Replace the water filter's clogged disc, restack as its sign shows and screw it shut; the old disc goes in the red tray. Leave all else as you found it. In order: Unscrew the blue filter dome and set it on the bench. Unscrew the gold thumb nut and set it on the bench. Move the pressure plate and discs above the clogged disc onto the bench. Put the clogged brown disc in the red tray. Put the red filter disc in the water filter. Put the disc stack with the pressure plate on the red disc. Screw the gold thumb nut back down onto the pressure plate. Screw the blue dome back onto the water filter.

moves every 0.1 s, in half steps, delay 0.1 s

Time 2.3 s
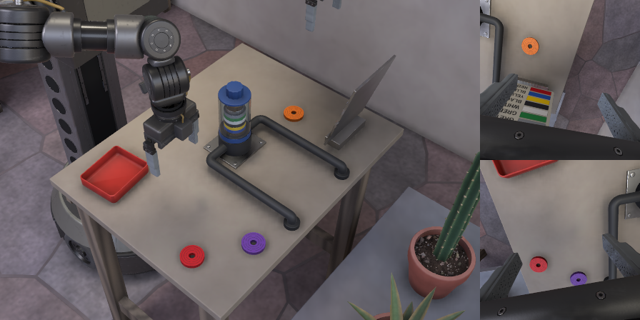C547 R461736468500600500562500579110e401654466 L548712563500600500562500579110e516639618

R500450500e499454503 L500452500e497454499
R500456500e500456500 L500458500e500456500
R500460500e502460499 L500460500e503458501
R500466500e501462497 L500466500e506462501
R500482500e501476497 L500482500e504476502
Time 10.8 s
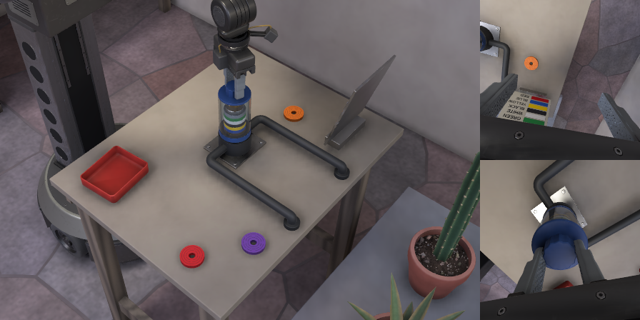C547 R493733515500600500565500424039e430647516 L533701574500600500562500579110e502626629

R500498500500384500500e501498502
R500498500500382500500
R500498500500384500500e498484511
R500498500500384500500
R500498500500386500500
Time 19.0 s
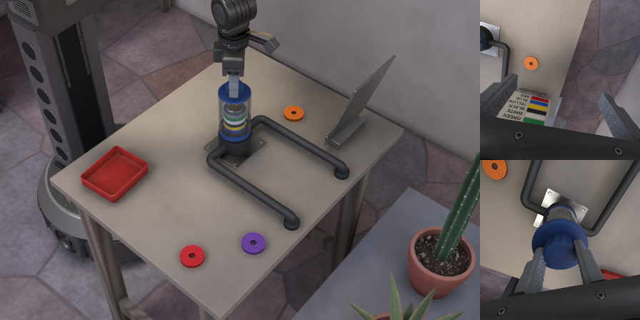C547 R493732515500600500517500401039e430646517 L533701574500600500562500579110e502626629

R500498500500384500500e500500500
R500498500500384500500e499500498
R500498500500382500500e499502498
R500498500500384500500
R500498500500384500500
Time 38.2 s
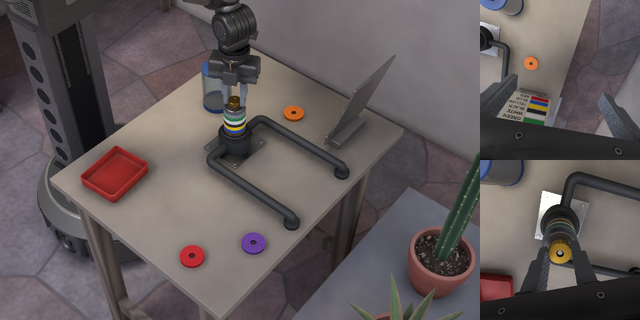C547 R493742515500600500600500497029e432652515 L533700574500600500562500579110e502626630

R498500501500386500500
R500500500500398500500
R500500500500420500500
R500500500500452500500
R500500500500480500500
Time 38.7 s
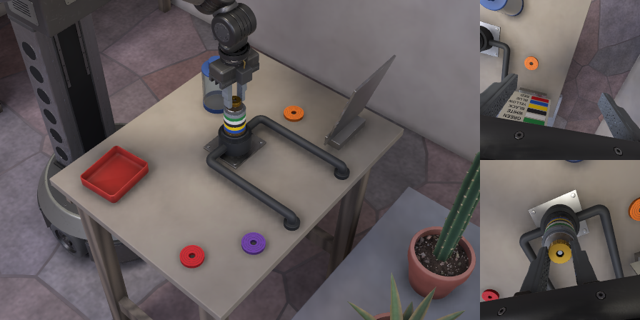C547 R493742515500600500572500570029e431646520 L533700574500600500562500579110e502626630

hold
hold
R500500500500502500511
hold
hold
hold
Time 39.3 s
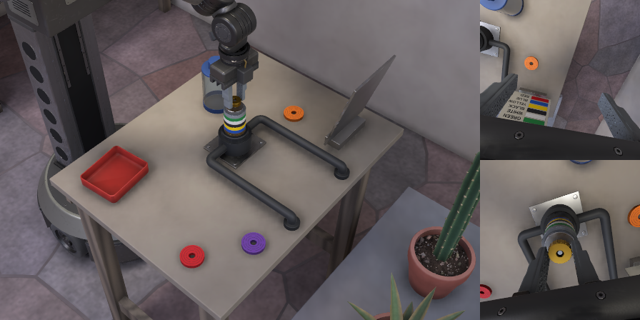C547 R493742515500600500571500571040e431645520 L533700574500600500562500579110e502626630

R497500499500502500500
R497500499500528500500
R500500500500560500500
R502500499500590500500
R502500499499606498500e499528474
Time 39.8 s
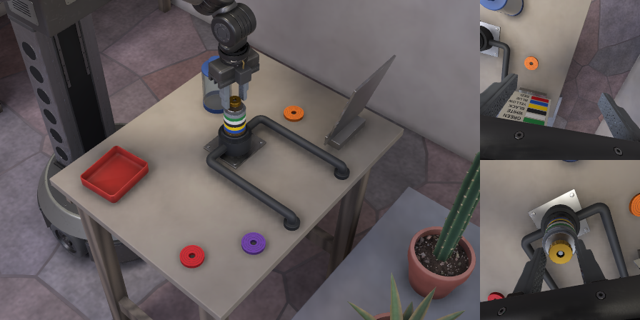C547 R493742515500600500588500547040e431647518 L533700574500600500562500579110e502626630

R500500500499614498500e500538468
R498500501500616500500
R499498498500616500500
R498500501500616500500
R498500501502616499500
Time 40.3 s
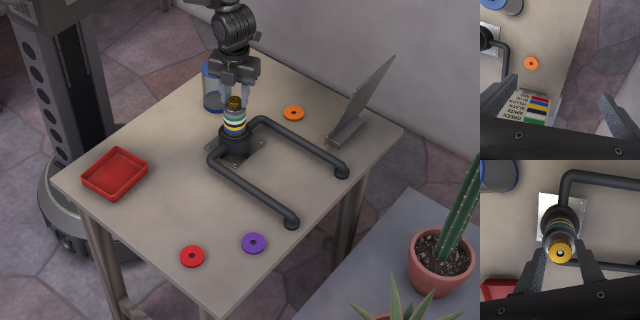C547 R493742515500600500584500446040e432656512 L533700574500600500562500579110e502626630

R500500500500614500500
R500500500500616500500e503512498
R500500500500616500500e501500502
R500500500500616500500e498496501
R501500502500616500500e499498503
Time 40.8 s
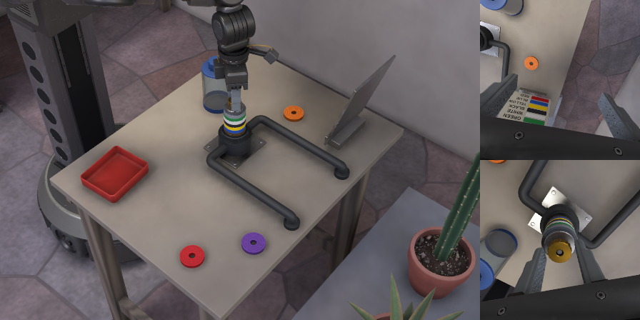C547 R493742515500600500494500400040e432658511 L533701574500600500562500579110e502626630

R500500500500616500500e500500500
R500500500500618500500e499502498
R499500498500616500500e499500498
R500500500500616500500e496500498
R500498500500616500500e501502502
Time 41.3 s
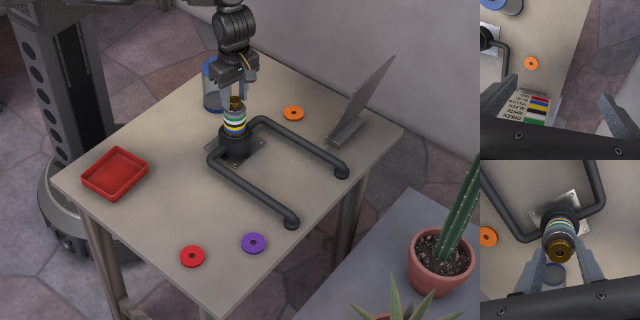C547 R493742515500600500410500457040e432658511 L533700574500600500562500579110e502626630

R498500501500618500500e500500500
R498500501500616500500e501498502
R500500500500614500500e500502500
R500500500500616500500e500502500
R500500500502616499500e499498498
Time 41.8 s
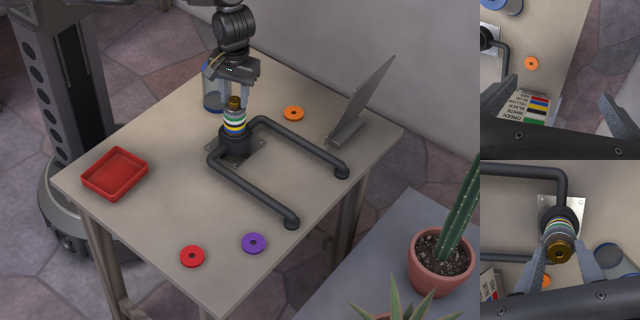C547 R493742515500600500419500559040e432659511 L533700574500600500562500579110e502626630

R500498500502616499500e499498498
R500498500500616500500e500502500
R498500501500618500500e501498502
R498500501500616500500e500500500
R500500500500614500500
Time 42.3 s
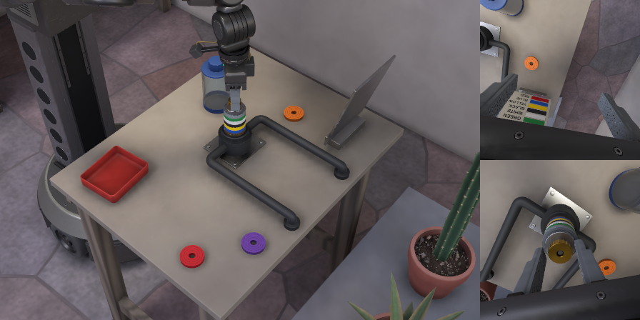C547 R493742515500600500513500599040e432658511 L533700574500600500562500579110e502626630

R500500500502614499500e502510496
R500500500502600499500
R500498500500582500500e504524495
R498500501500550500500
hold
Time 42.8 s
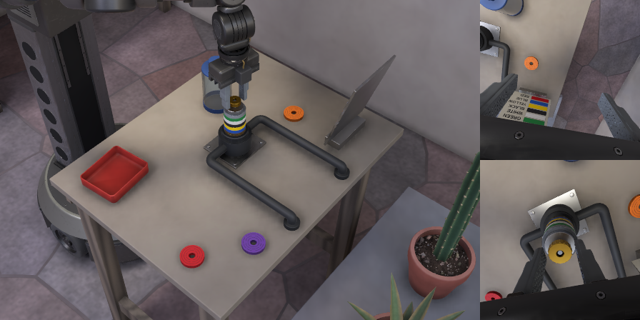C547 R493742515500600500585500552040e433663510 L533700574500600500562500579110e502626630

R499500498
hold
R500500500500500500460
hold
hold
hold
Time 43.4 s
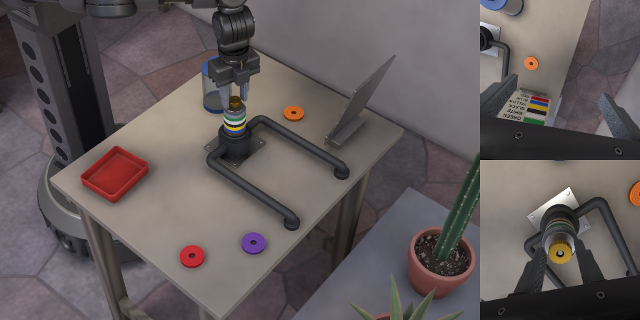C547 R493742515500600500587500549029e433663510 L533700574500600500562500579110e502626630

R499500498500496500500
R500500500500470500500e498486504
R500500500500440500500e497468509
R500500500500410500500
R500500500498394501500
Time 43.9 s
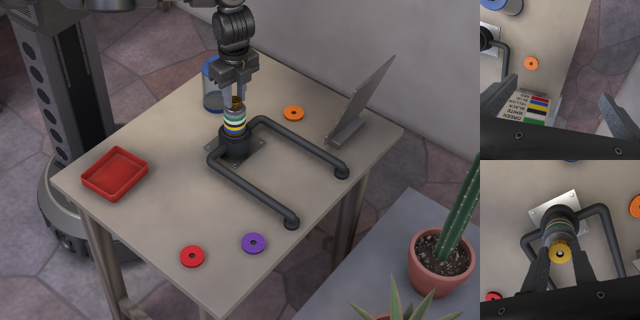C547 R493742515500600500569500573028e432659511 L533700574500600500562500579110e502626630

R500500500498386501500
R500500500500384500500
R500500500500382500500
R500500500500384500500
R498500501500384500500e498490504
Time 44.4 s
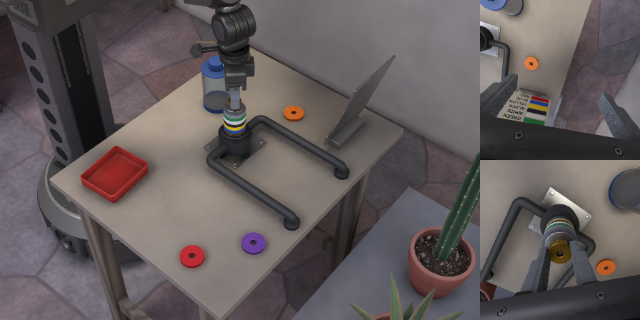C547 R493742515500600500471500596028e432653514 L533700574500600500562500579110e502626630

R498500501499384498500e500498500
R498500501500384500500e500500500
R498500501500384500500e500502500
R498500501499384498500e502502499
R498500501500384500500e500500500
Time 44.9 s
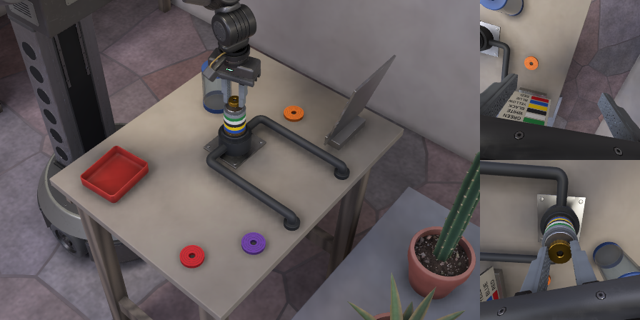C547 R493742515500600500402500520028e432653514 L533701574500600500562500579110e502626629

R498500501500384500500e499500498
R498500501500384500500e499500498
R498500501500384500500e499500498
R498500501500384500500e499500498
R498500501500384500500e499502498
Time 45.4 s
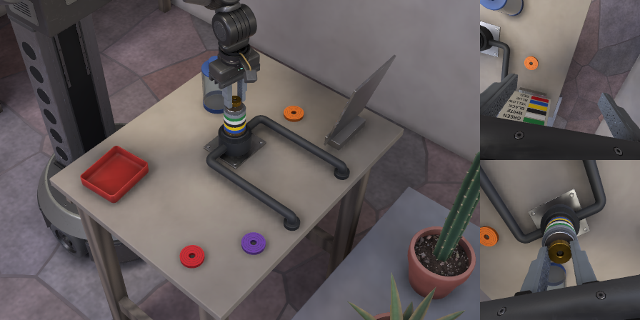C547 R494742515500600500435500424028e432653514 L533701574500600500562500579110e502626630

R498500501500384500500e499502498
R498500501500384500500e496498498
R498500501500384500500e499500498
R497500499500384500500e498500497
R497500499500384500500e498500497
